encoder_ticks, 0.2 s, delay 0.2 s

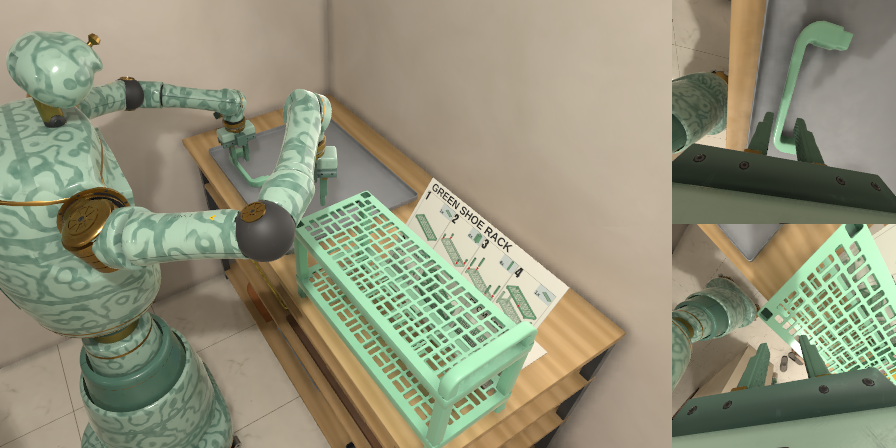R joints 119 50 -98 103 147 -119 32, 465 -254 1126, -2 -1 -100, 87 -50 -1, 42. L joints 68 47 -73 79 101 -97 150, 532 333 854, 1 1 -100, 100 -1 1, 30. Torso joints 339. Base. Camera 69 -988 1825, 39 62 -68, 84 -54 -1
3401,2617,931,3215,3715,696,2416,42,2820,2585,1217,2948,3196,941,3750,30,339,0,0,2048

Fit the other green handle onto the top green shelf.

3400,2617,931,3215,3715,696,2416,42,2805,2579,1217,2939,3176,963,3739,30,339,0,0,2048
